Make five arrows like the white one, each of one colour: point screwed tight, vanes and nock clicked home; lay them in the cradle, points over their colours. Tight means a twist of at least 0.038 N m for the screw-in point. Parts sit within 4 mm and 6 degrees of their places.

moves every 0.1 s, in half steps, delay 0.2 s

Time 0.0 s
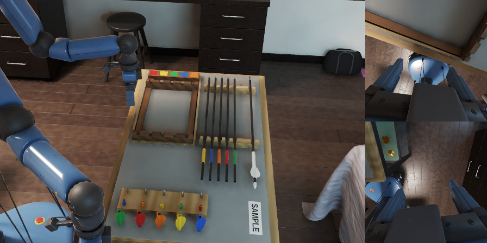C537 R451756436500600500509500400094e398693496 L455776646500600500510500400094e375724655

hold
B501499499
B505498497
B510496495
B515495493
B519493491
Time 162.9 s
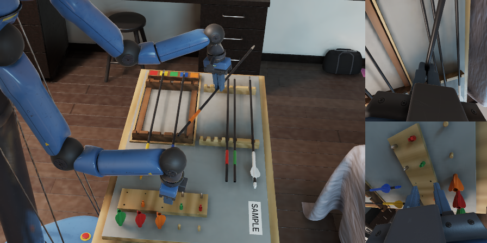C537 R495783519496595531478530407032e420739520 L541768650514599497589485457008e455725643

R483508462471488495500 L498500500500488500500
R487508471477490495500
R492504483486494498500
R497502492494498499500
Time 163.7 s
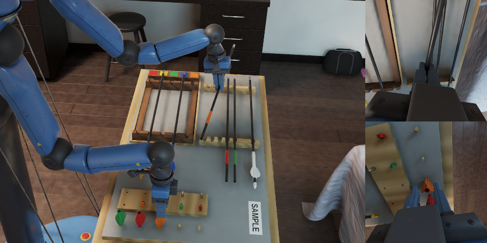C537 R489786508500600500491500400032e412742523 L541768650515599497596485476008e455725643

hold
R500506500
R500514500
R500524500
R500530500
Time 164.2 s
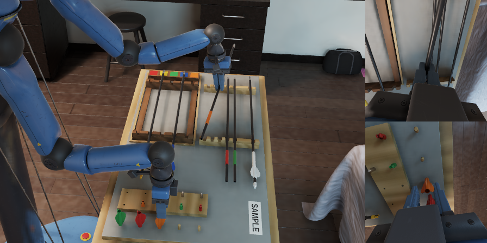C537 R489787508500600500491500400032e412742523 L541768650515599497596485476008e455725643

R500534500
R498532500
R498526500
R500518500
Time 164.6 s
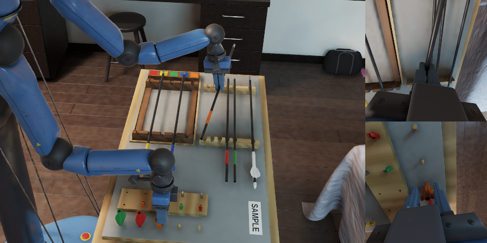C537 R490794508500600500491500400032e412742524 L541768650515599497596485476008e455725643

R500510500
hold
hold
R500498500500500500468
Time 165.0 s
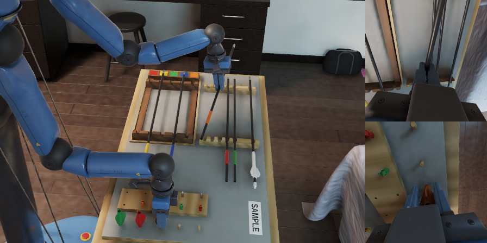C537 R490797508500600500491500400032e411742524 L541768650515599497596485476008e455725643

hold
R500500500
hold
hold
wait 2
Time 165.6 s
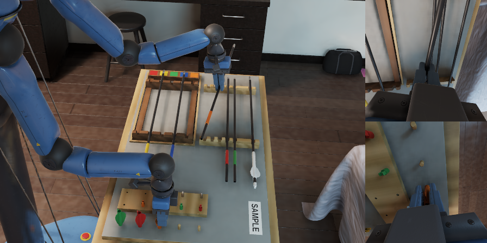C537 R490797508500600500491500400016e411742524 L541768650515599497596485476008e455725643

hold
R498492500
R498484500
R498476500
R500468500
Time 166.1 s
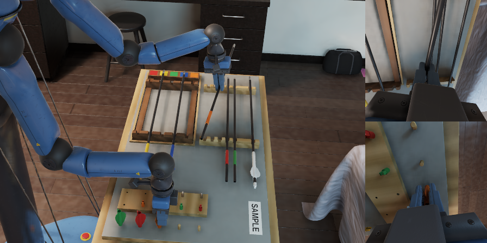C537 R490796508500600500491500400016e411742524 L541768650515599497596485476008e455725643

R502462504502500500500
R505464509508500499500
R510470521518502498500
R518476530526502497500
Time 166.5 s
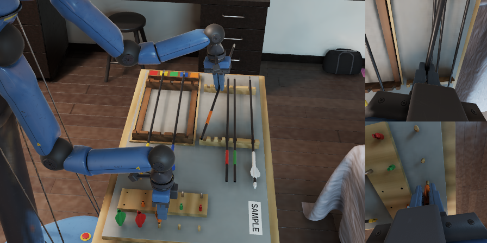C537 R490789508500600501491502400016e412742524 L541768650515599497596485476008e455725643

R523484540532502494500
R523486544538504494500
R523484544539504493500
R525484545538502494500
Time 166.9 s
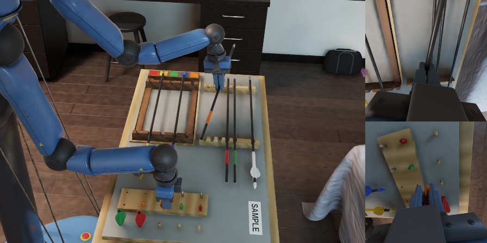C537 R494784516504597522490522403016e415741522 L541768650515599497596485476008e455725643

R525484545538502494500
R525482543538504496500
R523482544538504496500
R525482543538504494500
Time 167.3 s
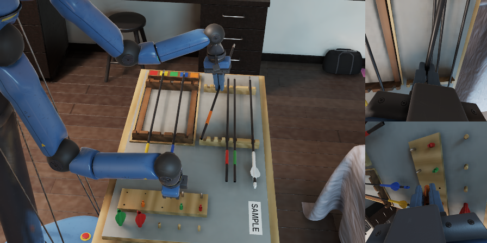C537 R500781526509587549490550414016e418740520 L541768650515599497596485476008e455725643

R525480541538504494500
R525480541538502494500
R523480542538502494500
R523480542538504494500
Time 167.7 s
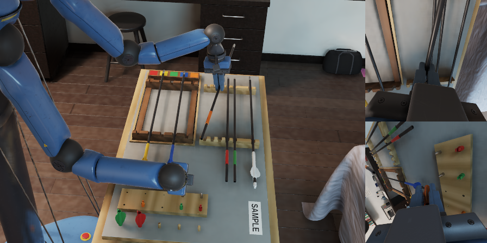C537 R506777535514569571490573432016e421739518 L541768650515599497596485476008e455725643

R525480539538504494500
R525480539538504494500
R525478539536504494500
R523478538536504494500
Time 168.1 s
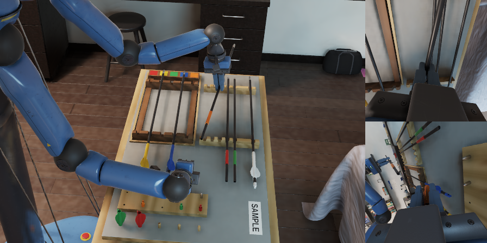C537 R510773543518548586493588453016e424737517 L541768650515599497596485476008e455725643

R523478538538504494500
R525478537538502494500
R522480536532502494500
R520484532526504497500
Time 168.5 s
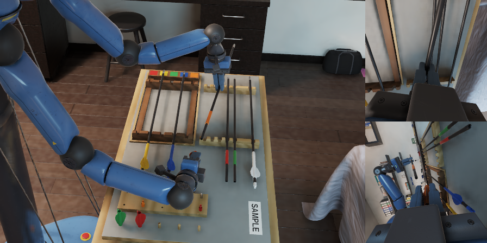C537 R517768553523517596497598483016e429735517 L541768650515599497596485476008e455725643

R511490527516502498500
R504496520508500499500
R503498512
R501498506
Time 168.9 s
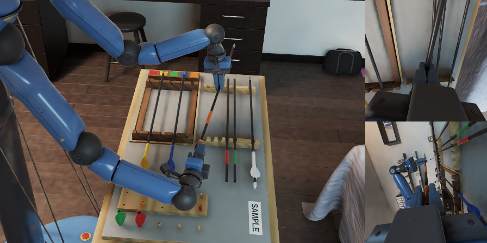C537 R520765559524501597500600499016e435732518 L541768650515599497596485476008e455725643

hold
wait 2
R500500502
R500500504
R501498506
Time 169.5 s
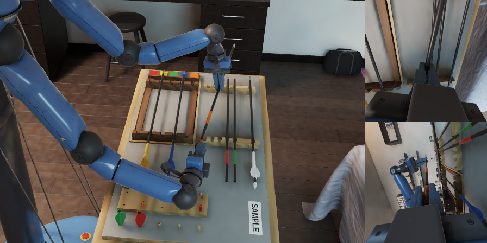C537 R521765561524500597499600500016e435731518 L541768650515599497596485476008e455725643

R501498508
R501500510
R501500510
R501500510
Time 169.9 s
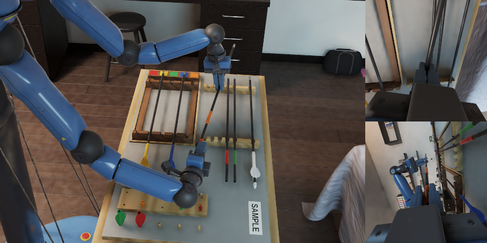C537 R521765562524500597500600500016e436731519 L541768650515599497596485476008e455725643

R501500512
R501498510
R501498506
hold
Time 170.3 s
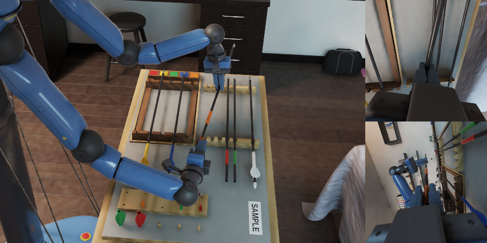C537 R522765564524500597500600500016e436731520 L541768650515599497596485476008e455725643

hold
hold
R503500510
R505500522
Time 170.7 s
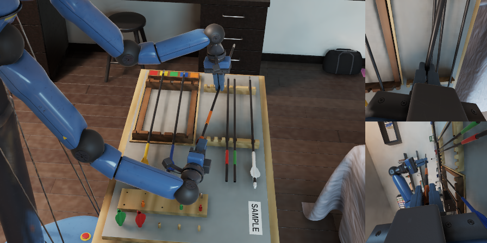C537 R522765565524500597499600500016e436731520 L541768650515599497596485476008e455725643

R508498537
R512500551
R513500557
R512500555
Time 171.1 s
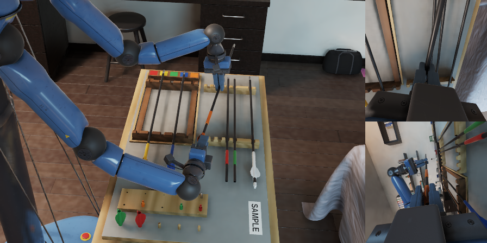C537 R523765571524500597500600500016e437731522 L541768650515599497596485476008e455725643

R512498549
R509498543
R508500535
R508500531
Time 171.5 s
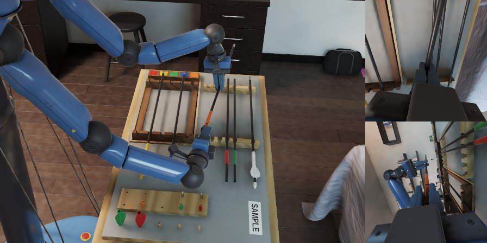C537 R526765582524500597500600500016e441729527 L541768650515599497596485476008e455725643

R506498534
R506496536
R506496532
R503496530
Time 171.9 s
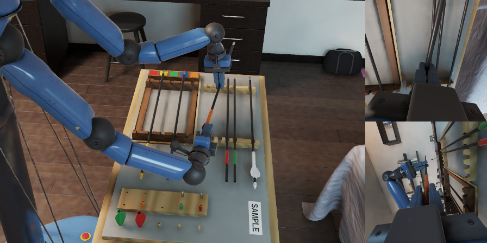C537 R527765586524500597499600501016e443727529 L542768653515599499596485476008e455725643

R501498526500502498500
hold
hold
hold
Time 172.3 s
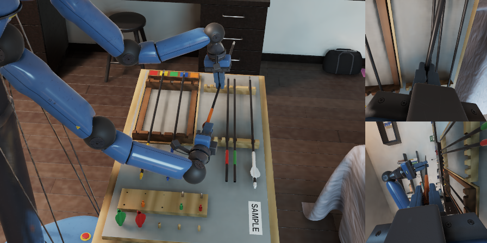C537 R528765587524500597500600501016e444726529 L542768653516599500596485476008e455725643

R502498516
R499498508
R498498496
R494498487
R494498487
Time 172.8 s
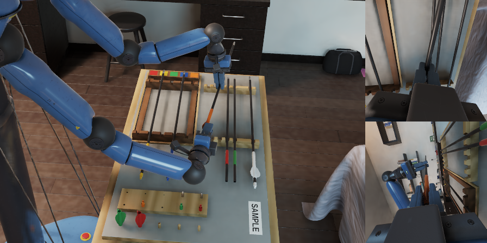C537 R528765587524500597500600500016e443727529 L542768652515599499596485476008e455725643

R495498489500500500516
hold
hold
hold
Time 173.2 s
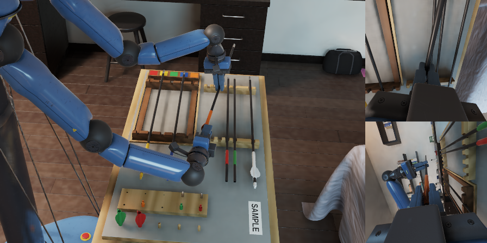C537 R527765584525500597500600500016e441728528 L541768650515599498596485476008e454725642

hold
hold
R496500484
R492500467500500500496
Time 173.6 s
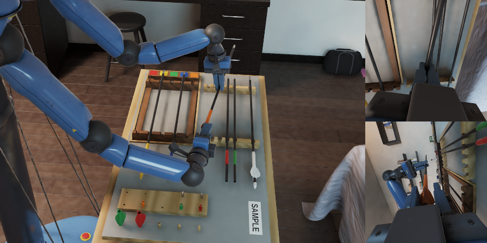C537 R526765584525500597500600500032e441729528 L541768650515599497596485476008e455725643

R486500445
R478502430496500500500
R472506433488498501500
R467512443480498504500
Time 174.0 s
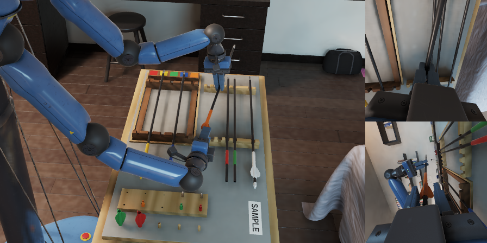C537 R525765577525500597500600500031e438730525 L541768650515599497596485476008e455725643

R463518458472498505500
R458522469466496504500
R459524473462496504500
R461524472462496506500
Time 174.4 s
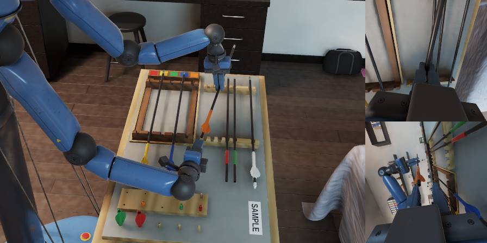C537 R518768564523515596497599485028e429735521 L541768650515599497596485476008e455725643

R460524468464498506500
R460524466462496506500
R460524468462496506500
R460522468464496506500
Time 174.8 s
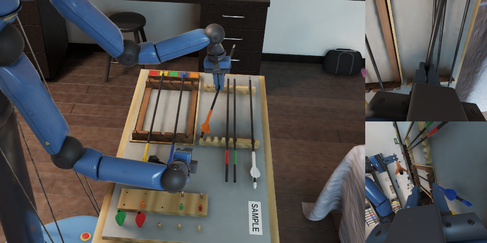C537 R509773557520543588493590458028e419740522 L541768650515599497596485476008e455725643

R458522469462496506500
R458522467462496504500
R458522467462496504500
R460522466462496506500
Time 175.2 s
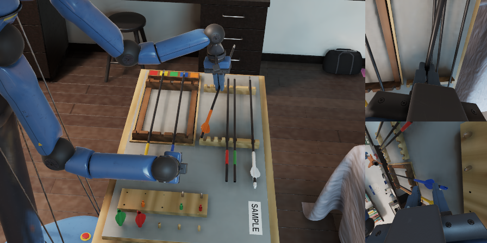C537 R500778550515567573491574434028e412742523 L541768650515599497596485476008e455725643

R460520464462496506500
R458520465464498506500
R460518464464498506500
R460518464462496506500
